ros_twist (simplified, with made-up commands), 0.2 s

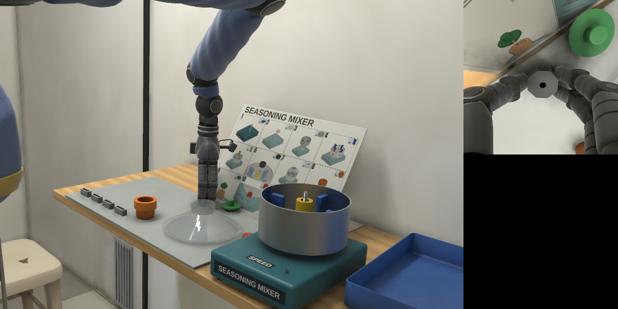R 909 -52 36, -1 0 -100, -83 -56 0, 34, tips 0 -27 176, 15 28 178, -15 29 178. Base. Camera -327 -744 523, 87 43 -25, 46 -89 5

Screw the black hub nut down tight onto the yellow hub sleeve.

twist: {linear: {x: 0.000, y: -0.001, z: 0.030}, angular: {x: 0.00, y: 0.00, z: 0.00}}
gripper: {position: 0.019}
thumb: {thumb_x: 0.000, thumb_y: 0.000, thumb_z: 0.000}
index: {index_x: 0.000, index_y: 0.000, index_z: 0.000}
middle: {middle_x: 0.000, middle_y: 0.000, middle_z: 0.000}
cmd_vel: {linear: {x: 0.000, y: 0.000}, angular: {z: 0.00}}
